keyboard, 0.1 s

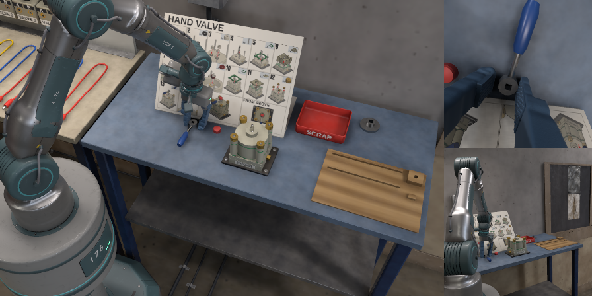R -110 1042 1046, -11 99 4, -92 -12 36, 33. Base. Camera 1055, -1 75 67, 100 1 0

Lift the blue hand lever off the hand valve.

> r10 e2 x1
